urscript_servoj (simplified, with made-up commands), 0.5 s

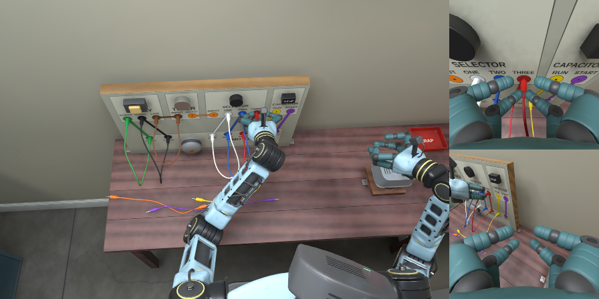R joints 16 30 29 134 68 -94 81, 466 -291 1142, 79 45 -42, 50 -87 0, 25, tips 19 -21 109, 19 21 110, -19 17 131, -19 -16 131. L joints 43 0 -38 100 -11 -86 128, 620 25 1070, 88 -1 -47, -1 -100 0, 25, tips 19 20 109, 19 -21 109, -19 -9 130, -19 8 129. Torso joints 688. Base. Camera 29 167 1996, 46 -3 -89, -6 -100 0
right: servoj([0.2841, 0.5221, 0.5078, 2.3456, 1.1816, -1.6433, 1.4213])
right: rq_move(198)
right: set_thumb([0.019, -0.021, 0.109])
right: set_index([0.019, 0.021, 0.110])
right: set_middle([-0.019, 0.017, 0.131])
right: set_ring([-0.019, -0.016, 0.131])
left: servoj([0.7514, -0.0080, -0.6710, 1.7493, -0.1999, -1.4952, 2.2258])
left: rq_move(197)
left: set_thumb([0.019, 0.020, 0.109])
left: set_index([0.019, -0.021, 0.109])
left: set_middle([-0.019, -0.009, 0.130])
left: set_ring([-0.019, 0.008, 0.129])
set_torso([0.688])
set_base([0.000, 0.000, 0.0000])

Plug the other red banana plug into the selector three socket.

right: servoj([0.2895, 0.5241, 0.4903, 2.3261, 1.1708, -1.6330, 1.4146])
right: set_index([0.019, 0.020, 0.110])
right: set_ring([-0.019, -0.017, 0.132])
left: servoj([0.7821, -0.0192, -0.6534, 1.6562, -0.1922, -1.4271, 2.2238])
left: set_middle([-0.019, 0.001, 0.128])
left: set_ring([-0.019, 0.001, 0.130])
set_base([0.000, 0.000, 0.0001])
